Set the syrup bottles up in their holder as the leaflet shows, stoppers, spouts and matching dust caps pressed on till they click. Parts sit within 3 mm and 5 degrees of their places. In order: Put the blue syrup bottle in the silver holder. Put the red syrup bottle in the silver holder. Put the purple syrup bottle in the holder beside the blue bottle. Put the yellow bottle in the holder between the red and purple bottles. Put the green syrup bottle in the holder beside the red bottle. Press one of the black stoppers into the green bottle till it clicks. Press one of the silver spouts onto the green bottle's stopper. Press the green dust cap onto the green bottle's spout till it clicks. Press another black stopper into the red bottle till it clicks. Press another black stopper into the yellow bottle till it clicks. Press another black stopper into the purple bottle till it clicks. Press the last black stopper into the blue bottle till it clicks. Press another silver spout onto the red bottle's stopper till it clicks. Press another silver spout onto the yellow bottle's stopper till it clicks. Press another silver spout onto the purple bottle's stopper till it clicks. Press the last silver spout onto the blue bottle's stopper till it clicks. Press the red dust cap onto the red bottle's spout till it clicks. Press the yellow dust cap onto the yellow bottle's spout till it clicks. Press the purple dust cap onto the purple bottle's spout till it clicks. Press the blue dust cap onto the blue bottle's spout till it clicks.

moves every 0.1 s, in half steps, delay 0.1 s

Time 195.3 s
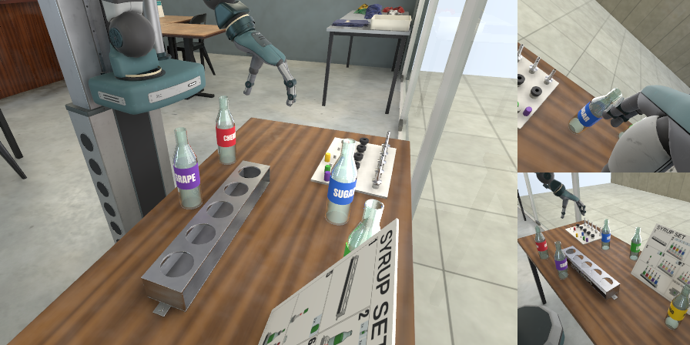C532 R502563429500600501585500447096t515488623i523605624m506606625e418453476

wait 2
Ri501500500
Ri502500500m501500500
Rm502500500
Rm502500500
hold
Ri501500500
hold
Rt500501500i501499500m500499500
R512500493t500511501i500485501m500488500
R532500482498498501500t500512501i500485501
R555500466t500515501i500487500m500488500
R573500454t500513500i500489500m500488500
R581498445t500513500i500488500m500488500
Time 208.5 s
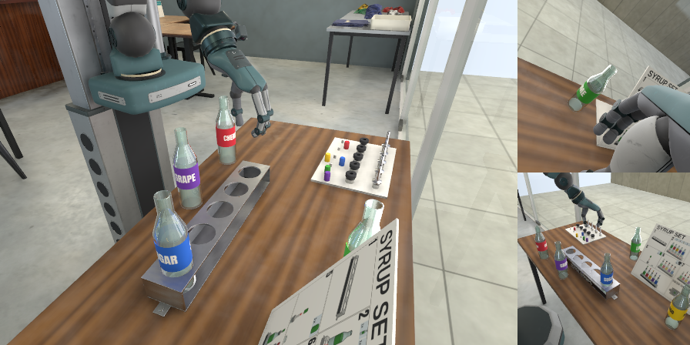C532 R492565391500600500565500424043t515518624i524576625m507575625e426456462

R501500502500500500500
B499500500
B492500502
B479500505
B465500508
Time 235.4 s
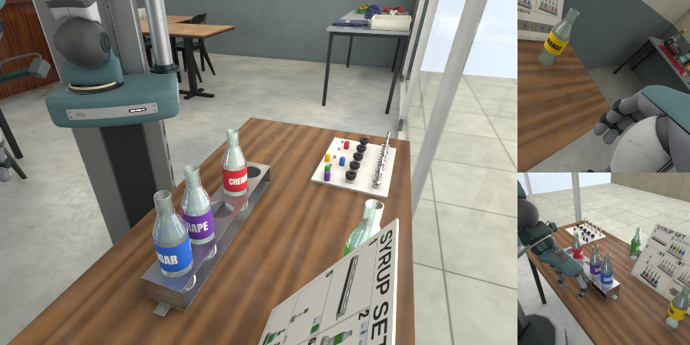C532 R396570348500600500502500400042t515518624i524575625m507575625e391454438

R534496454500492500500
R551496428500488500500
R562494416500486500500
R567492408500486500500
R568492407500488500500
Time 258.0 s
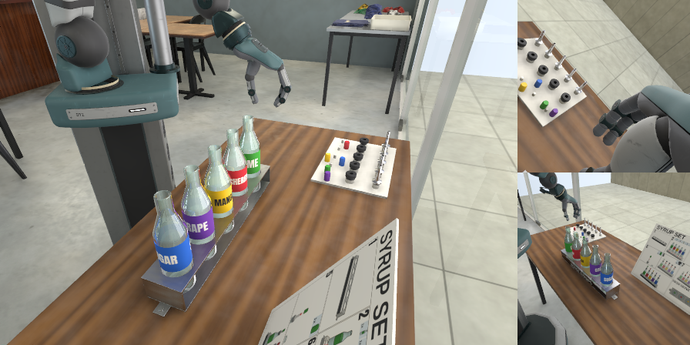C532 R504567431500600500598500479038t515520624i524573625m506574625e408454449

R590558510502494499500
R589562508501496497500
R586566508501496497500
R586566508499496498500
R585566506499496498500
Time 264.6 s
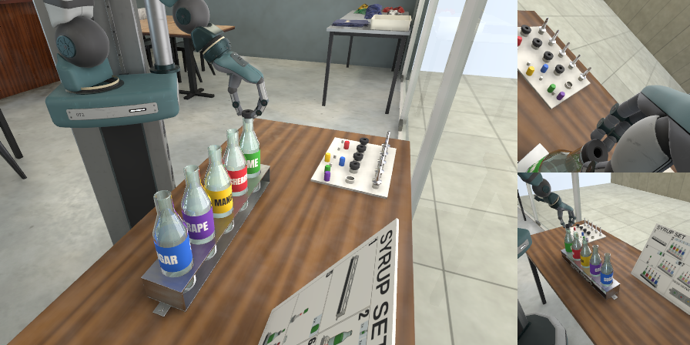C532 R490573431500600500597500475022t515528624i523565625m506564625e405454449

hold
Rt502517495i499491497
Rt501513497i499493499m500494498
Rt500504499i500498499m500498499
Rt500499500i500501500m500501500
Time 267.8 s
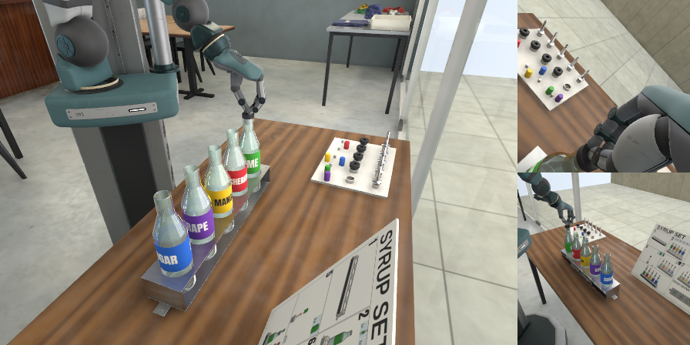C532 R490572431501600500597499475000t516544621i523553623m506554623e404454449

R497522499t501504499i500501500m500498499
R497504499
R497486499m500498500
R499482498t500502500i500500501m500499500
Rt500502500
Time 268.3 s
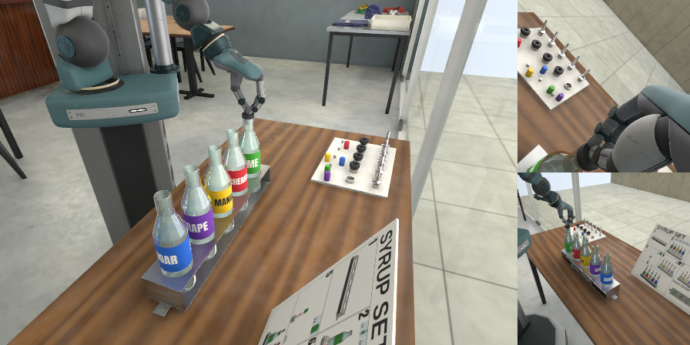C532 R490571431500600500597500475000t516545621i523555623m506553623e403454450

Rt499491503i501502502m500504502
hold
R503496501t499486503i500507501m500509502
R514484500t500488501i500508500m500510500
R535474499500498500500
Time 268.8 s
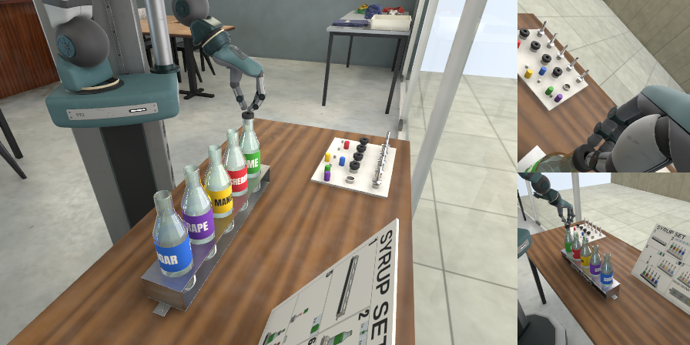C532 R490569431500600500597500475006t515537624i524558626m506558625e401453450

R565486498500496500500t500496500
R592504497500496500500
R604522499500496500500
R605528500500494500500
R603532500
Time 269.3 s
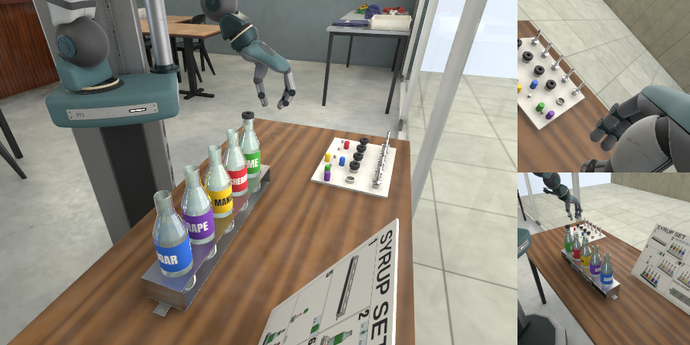C532 R507568430500600500597500478022t515528625i524565625m506566625e415456447

R603534500499496498500
R604536499501496497500
R602536498
R600536499501498497500
R600538499499496498500
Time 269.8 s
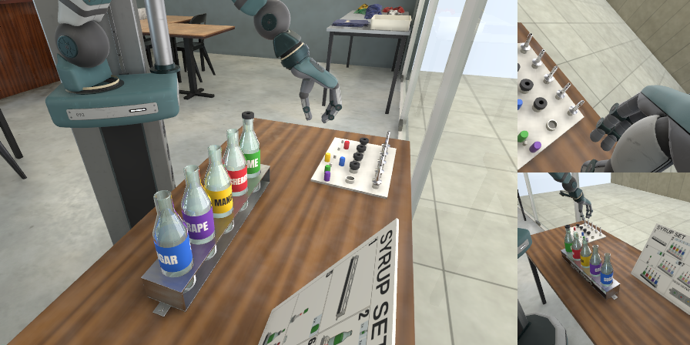C532 R534577430499600500598501481022t515528625i524565625m506566625e438468444

R600540499499496498500
R600542499
R597546499501498497500
R594552498
R587562498
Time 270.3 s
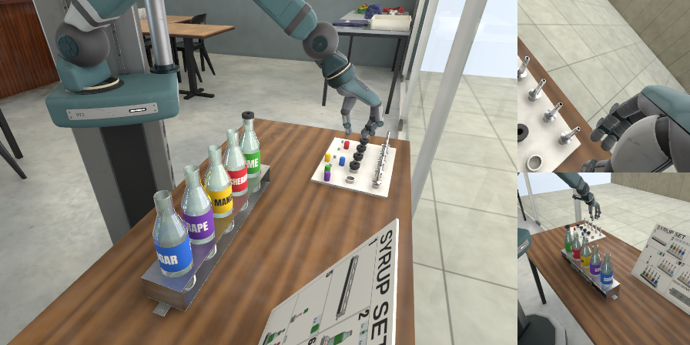C532 R560587429499600500599501484022t515528625i524565625m506566625e458487442

R575568498499498498500
R549566499
R526554500
R510530501499500496500
hold
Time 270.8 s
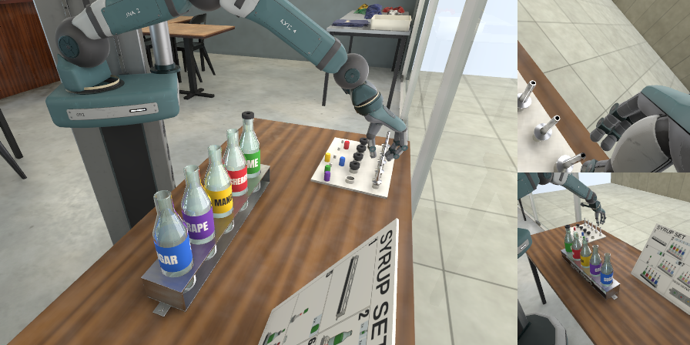C532 R576603429498600500599502485022t515528625i524565625m506566625e470509441

R500500500
hold
hold
hold
R500518500t500501500i500499500m500498500
R502538499
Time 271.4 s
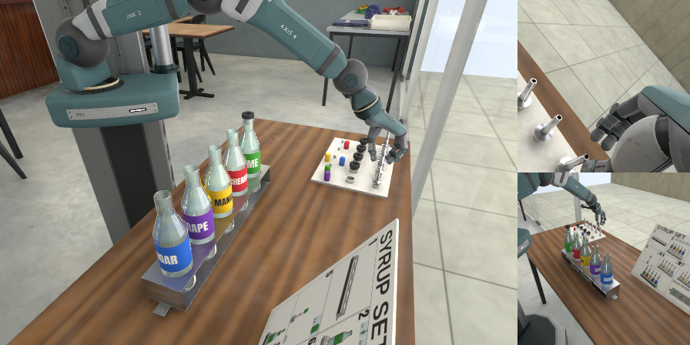C532 R576604429500600500599500485022t515528625i524565625m506566625e470510441

R502552499
R499552498t500501500
R497542499
R500530500
R500518500
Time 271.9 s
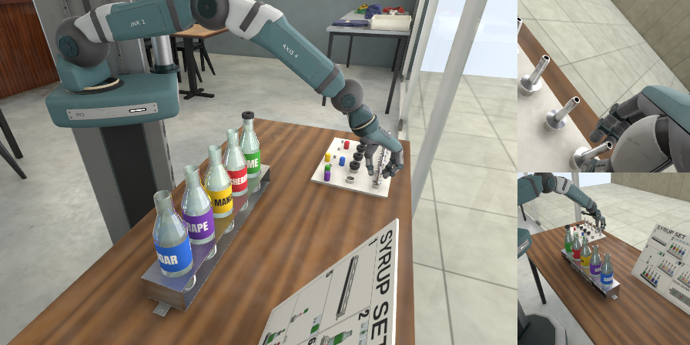C532 R576616429500600500599500485019t515530625i524564625m506564625e472517440

hold
hold
hold
Rt500505500i500495500m500496500
hold
Rt500506500i500494500m500496500
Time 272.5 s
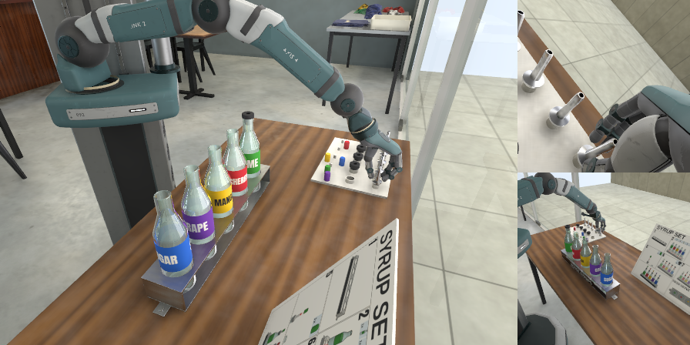C532 R576618429500600500599500485015t515532625i524562626m506562625e473519440

Rt500505500i500494500m500496500
Rt500505500i500494500m500496501
Rt500505500i500494500m500496501
Rt500500499i500499500m500495500
Rm500494499
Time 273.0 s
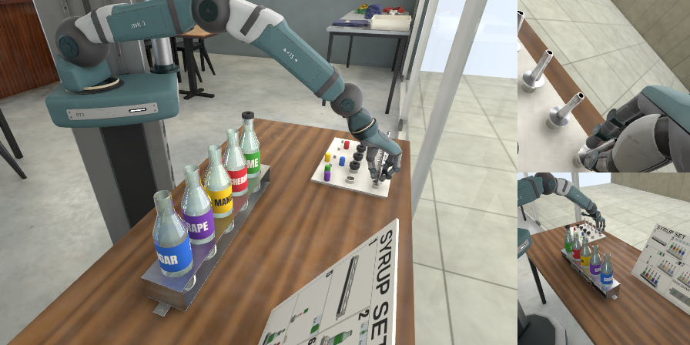C532 R576618429500600500599500485003t515538625i525555626m506556626e473519440

Rt501506498i499496498m500498498
Rt501512497i499494498m500498498
R500494500m500498498
R498470501t501509498
R491442501m500495498
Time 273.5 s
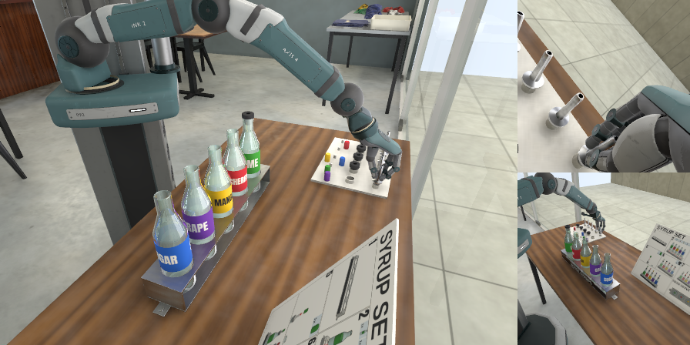C532 R576617429500600500599500485000t515539624i525554626m506555625e473519440

R469418501
R443410501i498495498
R422412501500502500500t501509497i498494498
R410420501501502502500t501510497
R405428500t501511496i498493498m499494497
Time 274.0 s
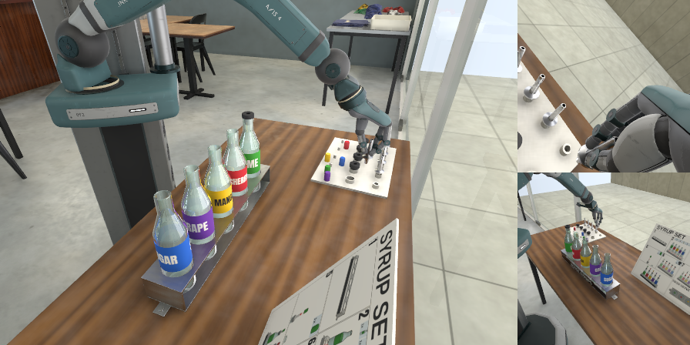C532 R564597429501600500599499484000t515539625i525554626m506555625e464497441

R400434501499502503500
R396438501501504502500
R396440501
R396442501499504503500
R396444501
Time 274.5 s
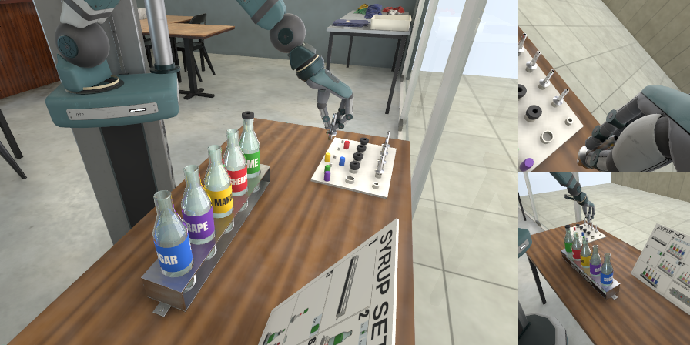C532 R538580430501600500598499482000t515539624i525553626m506554625e445473443

R394444502501504504500
R393444501
R393444501501504502500
R393446501501506502500
R391452502501506502500
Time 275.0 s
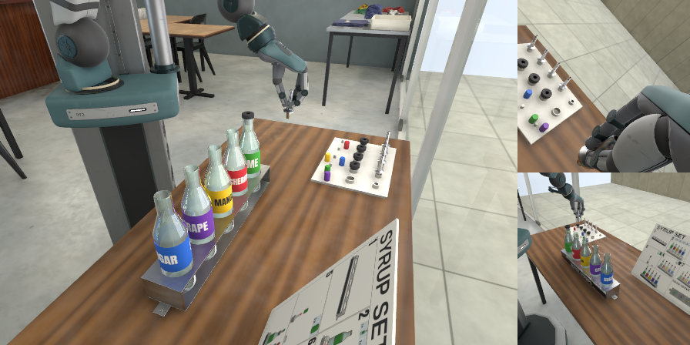C532 R511566430501600500598499479000t515539624i525553626m506554625e419458447

R393462501499506503500
R412484500
R440504499499504503500
R470510498i498493497m500495498
Rt502509497i498494497m500496498
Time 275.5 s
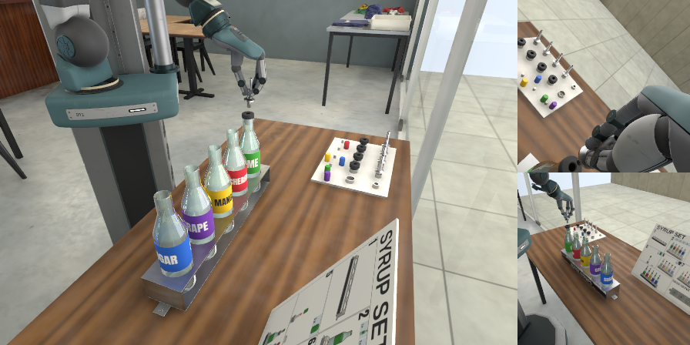C532 R490561431501600500597499475000t515539624i525553626m506554625e395453452

R497500499t502508498i498495498m500497499
hold
R500502500
R502506499
R504512499
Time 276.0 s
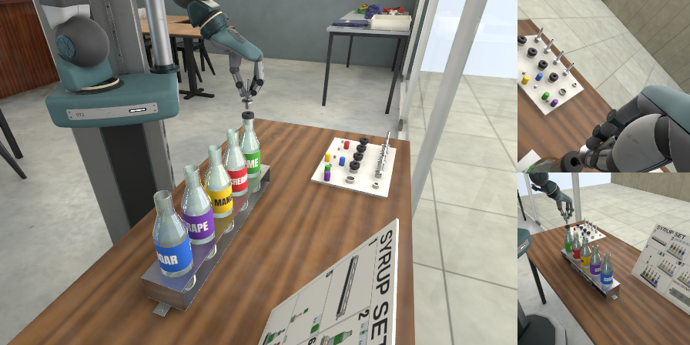C532 R489561431500600500597500475000t515539625i524554626m506555625e394453452

R503516501500500500500
R501518502
R498516501
R497516499
hold
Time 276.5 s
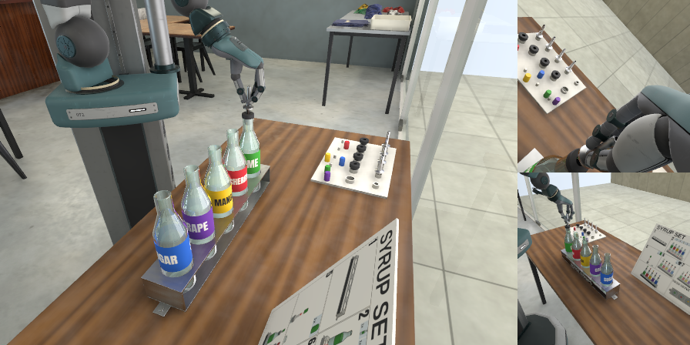C532 R490565431500600500597500475000t515539625i524554626m506555625e398453451

R500504500
hold
hold
R497508499
R496516501
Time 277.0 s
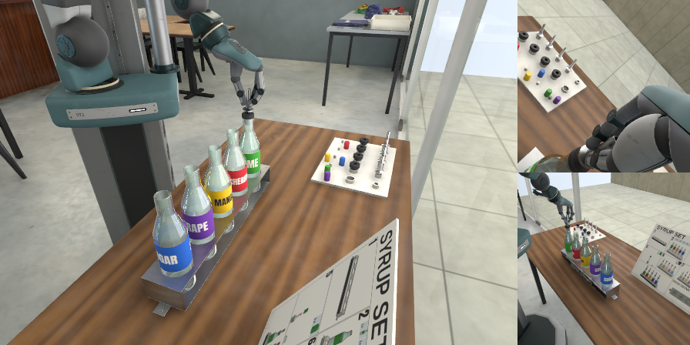C532 R490566431500600500597500475000t515539625i524554626m506555625e399453451

R497524499
R500528500
R498532501
R498534501t501510496i498493497m501498499
R496532501t501512496i499494498m501497499
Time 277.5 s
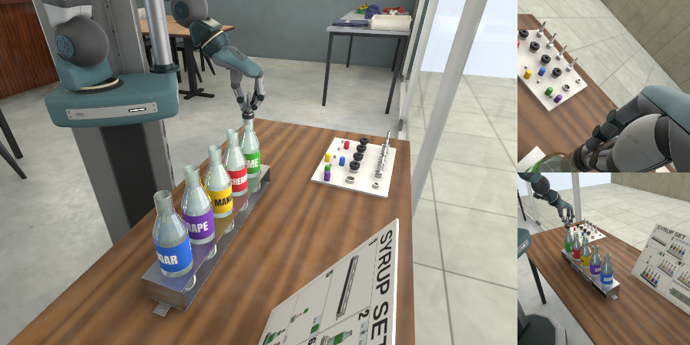C532 R490570431501600500597499475000t515538625i524553626m505553624e402453450

Rt501513496
Ri498495498
hold
R494530502t500510497i498496499m500498499
R494524502t500503499i500498500m500499500
R496516501t500499500i500501500m500501500
R496506501t500497500i500503500m500503500
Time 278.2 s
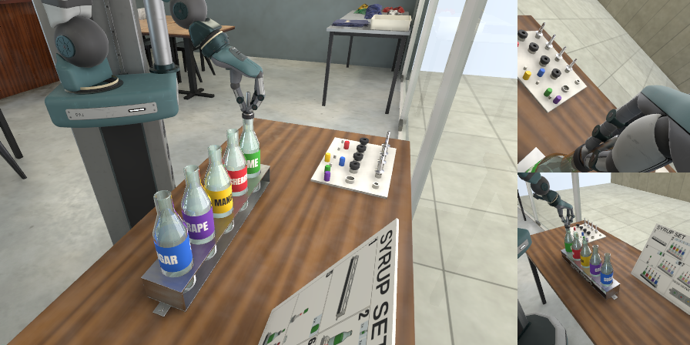C532 R490570431502600500597498474001t515537625i524553625m506553624e402453450

R496494501t500495500i501506500m500506500
R497470499t500487499i500517500m501516501
R502444499t500490499i499517499m501517500
R506418501t500494500i499511500m500510501
R517412503500498500500t500499500i499502500m500502501
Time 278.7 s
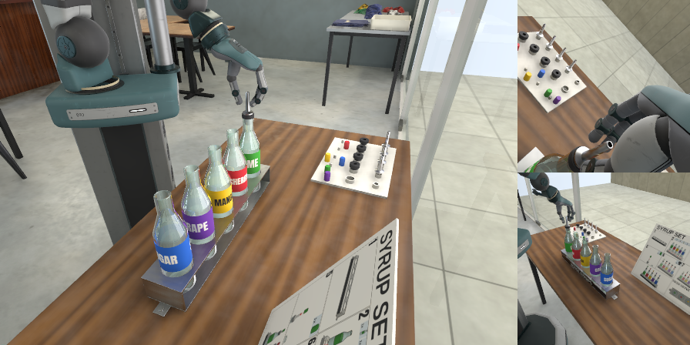C532 R489564431500600500597500475025t515527625i525566625m507567625e397453451

R546450513500494500500m500498501
R576502522500490500500m500498500
R587548524501488502500i500499500
R582570523500490500500m500499500
R572580522499492498500
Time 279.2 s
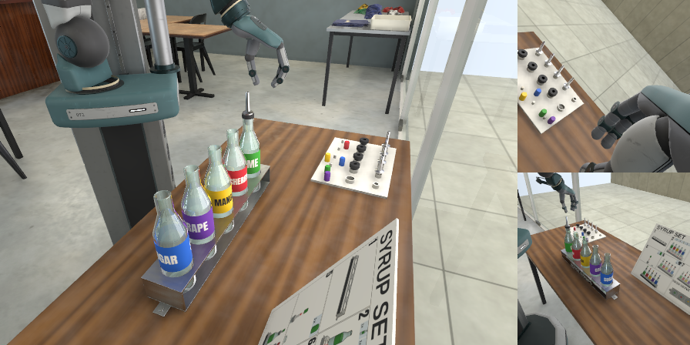C532 R503557434499600500598501480028t515526625i524568625m506568625e403453450

R570584523501492497500
R570586523501494497500
R570586523502494499500
R569586522500494500500
R568586520499494498500
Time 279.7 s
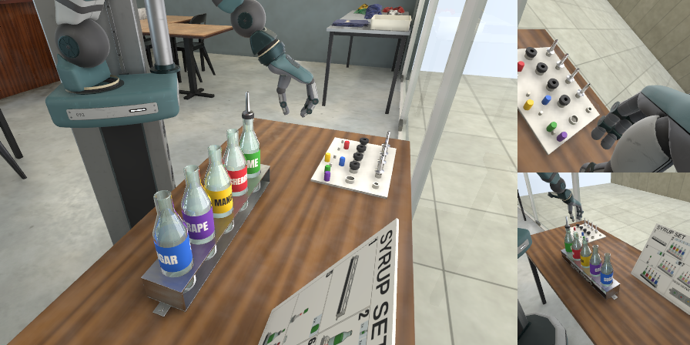C532 R521578439499600500599501487027t515526625i524568625m507568625e430463448

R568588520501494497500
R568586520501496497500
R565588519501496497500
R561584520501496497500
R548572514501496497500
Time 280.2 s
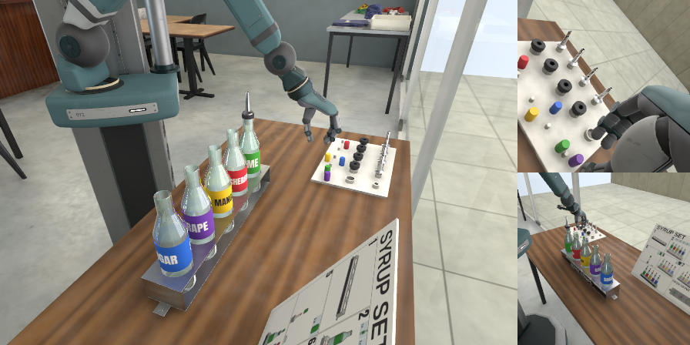C532 R539600444499600500600501492027t515526625i524568625m507568625e453480448

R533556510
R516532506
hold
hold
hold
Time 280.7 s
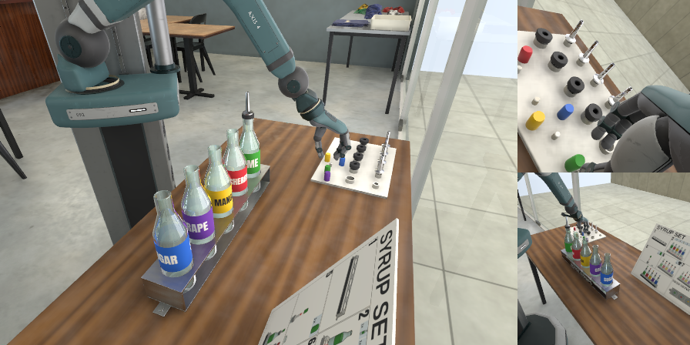C532 R546612447500600500600500493027t515526625i524568625m507568625e461491448

hold
hold
R517498501
R537496505500498500500
R550492515500496500500
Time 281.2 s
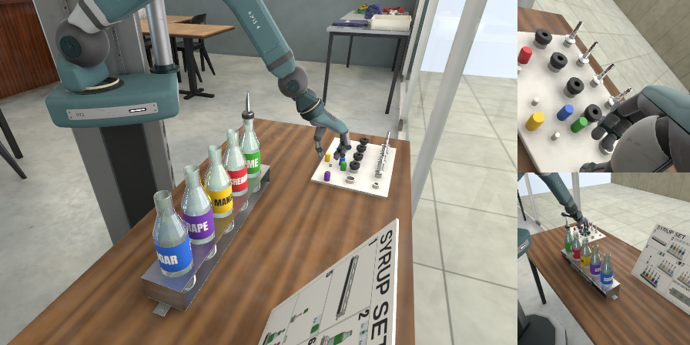C532 R547612447500600500600500493027t515526625i524568625m507568625e462491448

R553490523500494500500
R544498524
R528510517500496500500
R513510508
hold
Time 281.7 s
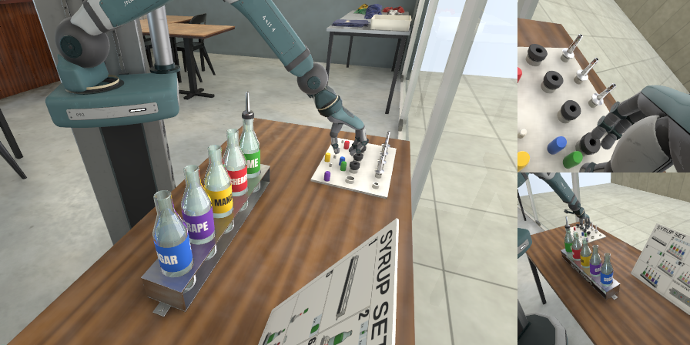C532 R559611451499600500600501497027t515526625i524568625m507568625e466498450

hold
R499518503t500504500i500496500m500497500
R499534503t500508498i499497499m500496499
R498538501t500503500i500497500m500497500
R500530500t500508498i499497499m500496499
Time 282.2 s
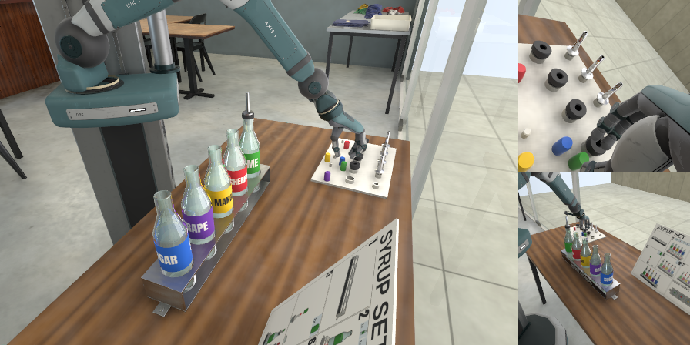C532 R559615452500600500600500497022t515529624i524566625m507566625e467501451

R500526500t500498501i500499501m500500501
R500524500t500505499i500498500m500498500
R499520498t500496501i501501501m500505503
R497518499m500508504
Rm500511505
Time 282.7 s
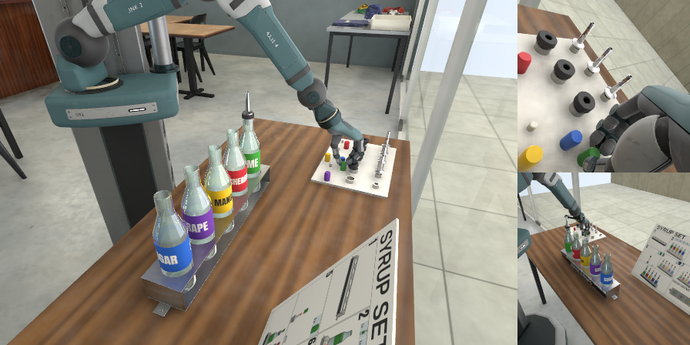C532 R559620452501600500600499497011t515533624i523561625m506557622e469504451

Ri500504501m500512505
Rm501513505
R500510500t500496500i500507500m501519505
R500492500i500508500m501521506
R502470499t500497500m501522506
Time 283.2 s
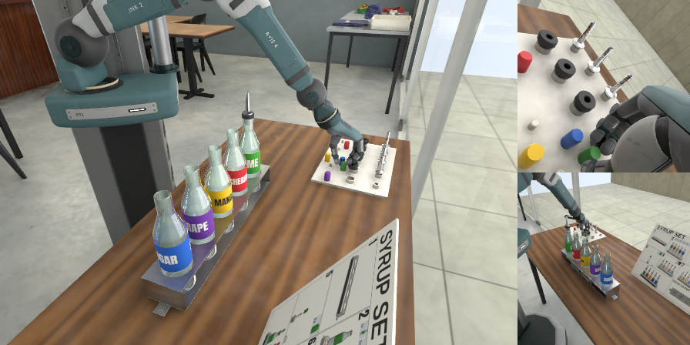C532 R559620452501600500600499498020t515528624i524565625m506560622e469504451

R504456499i500505501m501519505
R501454502i500499500m500508501
R499470503i500497500m500493498
R498488501m499488498
Rm500489498
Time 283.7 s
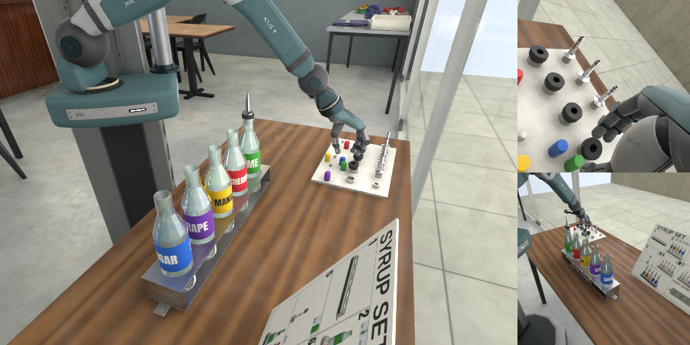C532 R559611452500600500600500497032t515526624i524569625m507576627e466498451

hold
R500502500t500504500i500496500m500494499
R502518499t501507498i500496499m500495498
R502534499t500503500i500497500m500497500
R500538500t500508498i499495499m500496499
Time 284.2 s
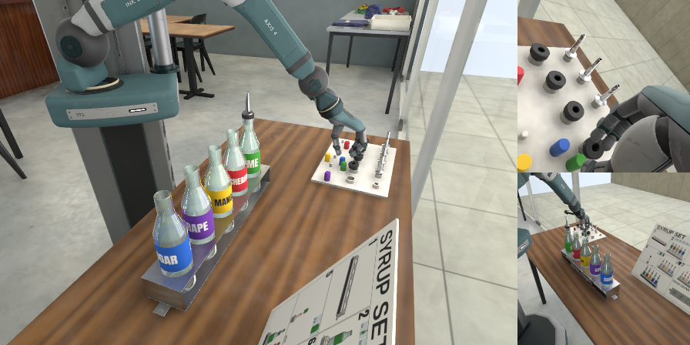C532 R559614452500600500600500497020t516530624i524565625m507564625e466499451

R500532500t499499501i500500501m500500501
R500528500t500506499i500497499m499496499
R500524500t500496501i500502500m500502500
R497520499m500504502
Rm500507503
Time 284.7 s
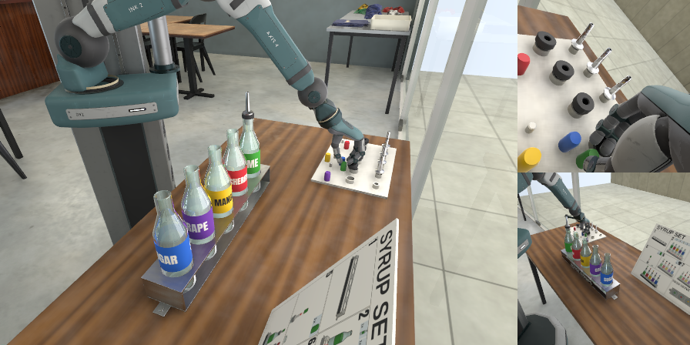C532 R560620452501600500600499497012t515533624i523561624m506559623e469504451

Ri501505502m500507504
Rm501508504
R497514499t500496500i501509502m501513504
R499496498i501510501m501514504
R500474500i500511501m501515504
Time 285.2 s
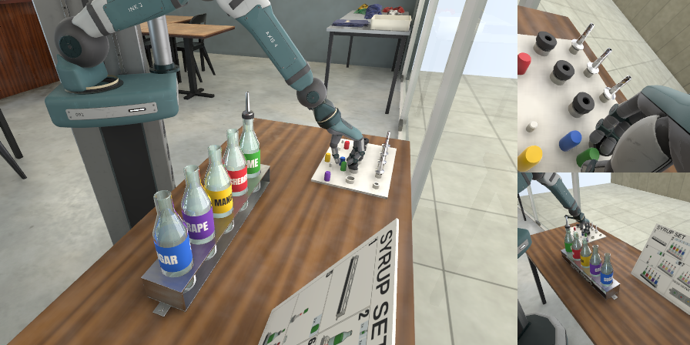C532 R559619452501600500600499498020t515528624i524564625m506562623e469504451

R503458501m500513503
R500454500i499500500m500504501
R497470499i500496500m499495499
R500488500m500493498
Rm500494498
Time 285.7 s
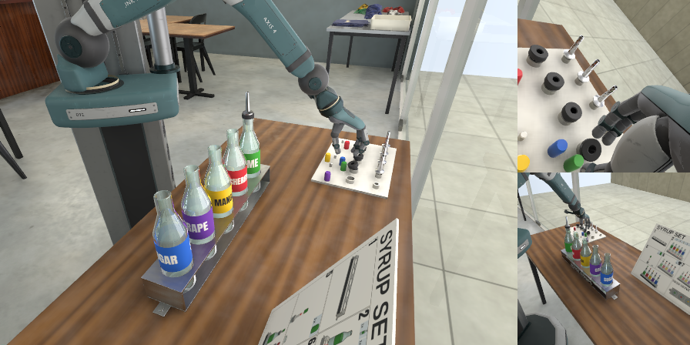C532 R559611451500600500600500497031t515525624i524570626m506572627e466498451

Rm500497499
R498502501t500504500i500496499m500495500
R497518499
R497536499t500502500m500499500
R500540500t501510498i499493499m500495498
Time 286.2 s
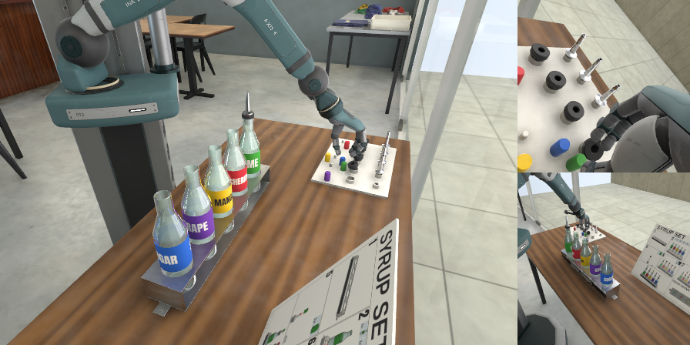C532 R559614452500600500600500497022t515528624i524565625m507565625e466499451

R500532500t500503499i500499500m500498499
R500526500t501509497i499497499m500494498
R500524500t499496501i500503501m500502501
hold
R497516499t499494502m500506503
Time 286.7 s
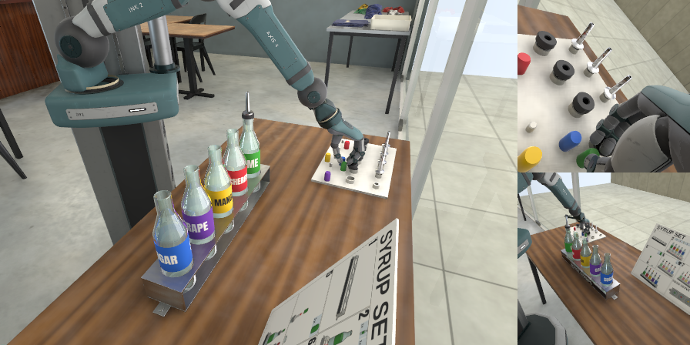C532 R559620452501600500600499497012t516534623i523561624m506559623e469504451

Ri501504501m500507503
R497516499m500508504
Ri501505501m500509504
Ri501505501m500510504
R499506498t500496500i500508501m500514504
R499486498i500508501m501516505
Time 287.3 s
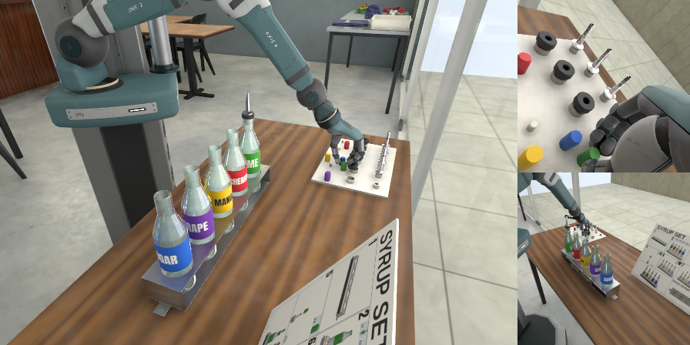C532 R559620452502600500600498498018t515529624i524564625m506560623e469504451

R500466500m501516504
R503452501i500504500m501513503
R499460503i500498499m500499499
R498478501i500496499m500493498
Rm499491498
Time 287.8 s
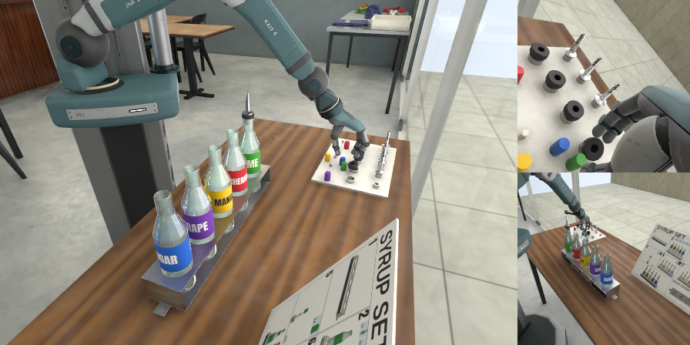C532 R559612452500600500600500497034t515526624i524572626m507577627e466499451

hold
hold
R500500500497496495500t500496500i500503500m500503500
R502502499492492488500
R502504499491488482500
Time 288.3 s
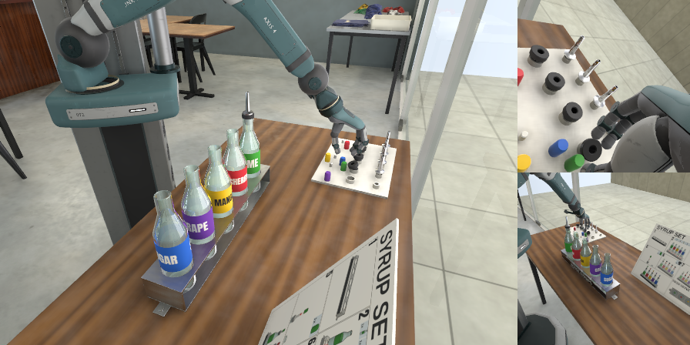C532 R559611452501600499600499498029t515525624i524569625m506569626e466498451

R500508500488486482500
R500508500487486480500
R500508500487486480500
R500508500487488480500
R500508500485488481500
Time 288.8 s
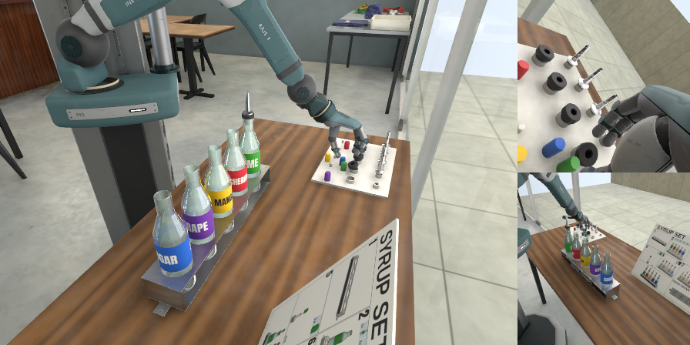C532 R560613451518598490598483511035t515521624i524571625m506572626e466498451

R502508499485488481500
R502508499485488481500
R500508500484490479500
R500508500484490479500
R500508500486492483500
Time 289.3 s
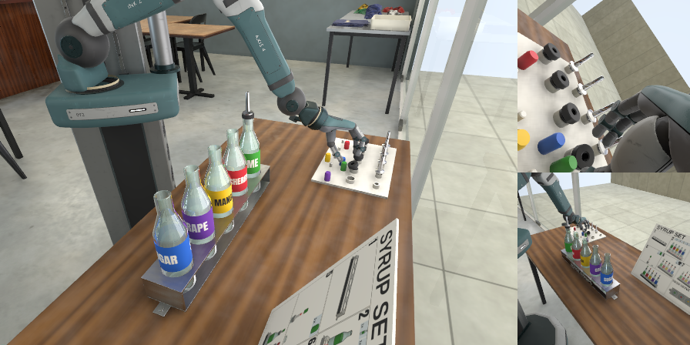C532 R561614451536591480592469524035t515521624i524571625m506572626e467501451

R502506499490494488500
hold
R500502500498498497500
hold
R498500501500500500500
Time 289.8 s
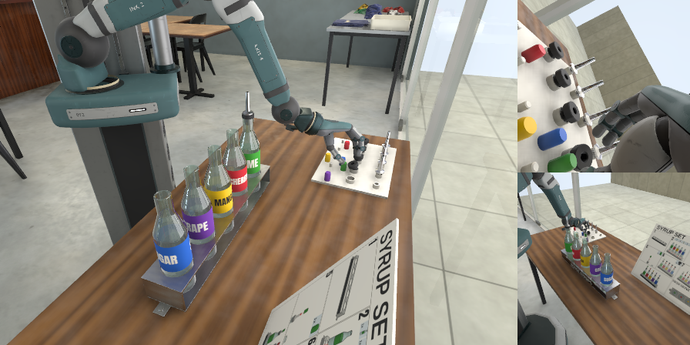C532 R562615450546585475587462531035t515521624i524571625m506572626e469504452

R499500498
R503506498
R508514495
R510518493
R508518495
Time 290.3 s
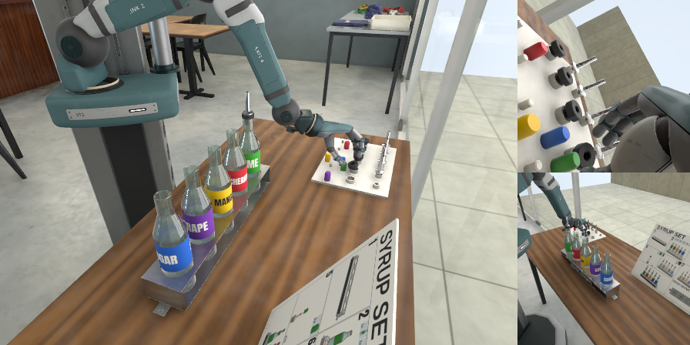C532 R562617450546585475587462531035t515521624i524571625m506572626e469505452

R508518495500500500500
R508516495
R505510497
hold
hold
